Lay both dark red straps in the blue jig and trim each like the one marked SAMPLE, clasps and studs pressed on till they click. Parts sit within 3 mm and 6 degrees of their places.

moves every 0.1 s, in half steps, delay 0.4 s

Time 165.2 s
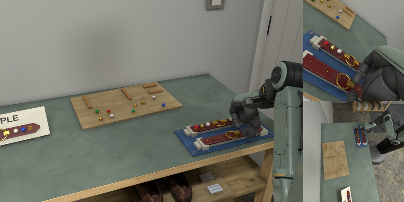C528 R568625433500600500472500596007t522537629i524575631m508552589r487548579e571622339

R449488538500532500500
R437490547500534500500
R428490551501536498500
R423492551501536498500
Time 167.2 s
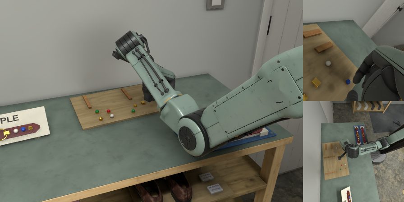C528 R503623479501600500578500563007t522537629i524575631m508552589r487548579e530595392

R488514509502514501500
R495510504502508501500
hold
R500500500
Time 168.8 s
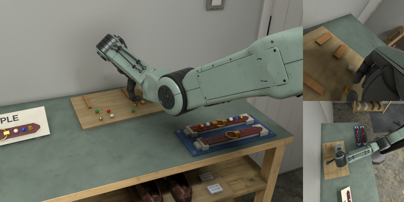C528 R491630489500600500588500547007t522537629i524575631m508552589r487548579e519577403

R500506500
hold
Rt500501500i500498500
Rt500504500i501495500
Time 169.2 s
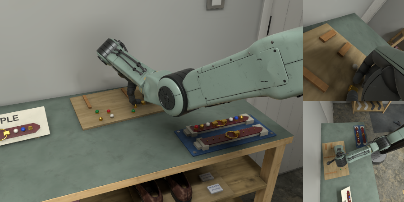C528 R491633490500600500587500549007t522537629i524575631m508552589r487548579e519577403

hold
Rt500504500i501496501
Rt500503500i500496501
Rt500498499i499500500
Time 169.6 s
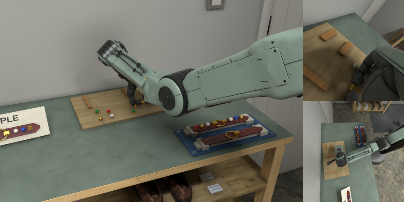C528 R491634490500600500587500549007t522538629i524575630m508552589r487548579e519577403

Rt500499499i500499499m500500499r500500499
Rm500500497r500501497
Rt500502499i500498499m500500496r500500497
Ri500498500m500500496r500500497
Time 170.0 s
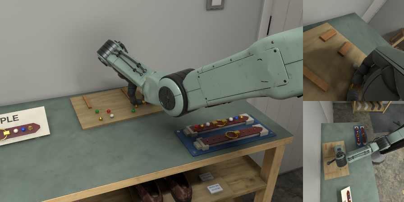C528 R491634490500600500587500549000t522541629i524570631m508552589r487548579e519577403

Rr500500498
R500498500m500500498r500501498
R500498500
R500496500t500502500
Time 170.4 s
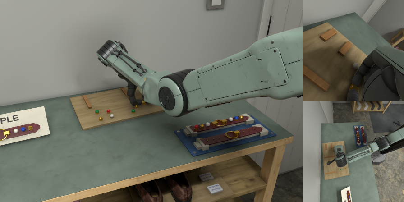C528 R491634490500600500587500549001t522540628i524569630m508552586r487549577e519577403

R500494500i500498499
hold
hold
hold
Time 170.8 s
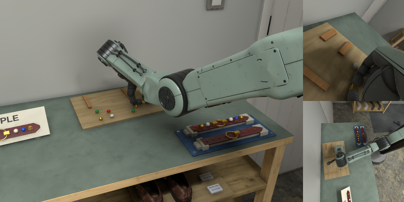C528 R491634490500600500587500549001t522541628i524569630m508553584r487550574e519577403

R500490500500498500500
R504478497500494500500
R512474491500486500500
R520476484500480500500m500500501
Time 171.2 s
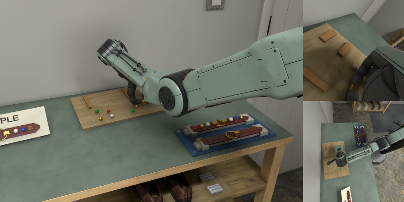C528 R491633490500600500587500549001t522541629i524569630m508552584r487550574e519577403

R529482477500476500500i500499500r500500501
R534484471500476500500
R539486467500474500500
R547488462498472499500
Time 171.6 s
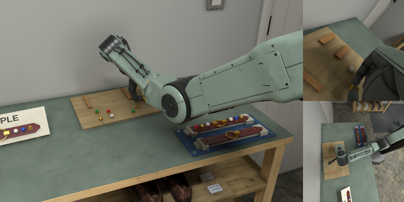C528 R492629489500600500584500554001t522541629i524569630m508552584r487550574e521581401

R551490458498472499500
R556492453500470500500
R561494449500468500500
R564494447498466499500
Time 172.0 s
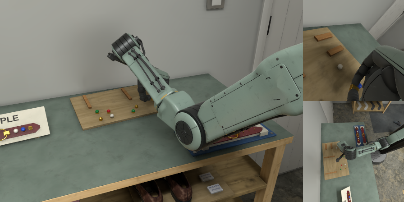C528 R499625483500600501573500569001t522541629i524569631m508552584r487550575e529594393

R569496447498466499500
R570498445498466499500
R569498442498466499500
R568500444498466499500
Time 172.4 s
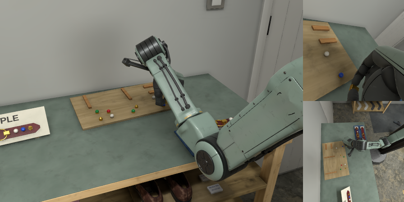C528 R513623471499600501552500585001t522541629i524569631m508552584r487550575e541606381

R568502444500466500500
R567502446500466500500
R567504446498466499500
R563506448498466499500
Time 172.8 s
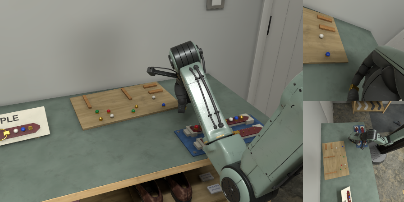C528 R527622460500600500531500595001t522541629i524569631m508552584r487550575e554615368

R561508449498466499500
R556510453498466499500
R550512459500468500500
R538514469500472500500
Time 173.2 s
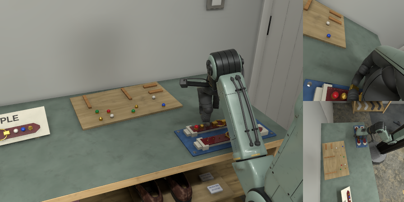C528 R542622448500600501504499600001t522541629i524569631m508552584r487550575e565620354

R526514478498478499500
R516512488498484499500
R508512493498488499500
hold
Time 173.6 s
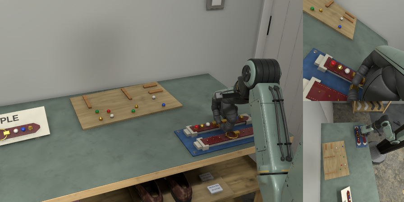C528 R555625437500600501475499597001t522541629i524569631m508552584r487550575e570621342

hold
hold
R500500500500504500500
R502502501500506500500
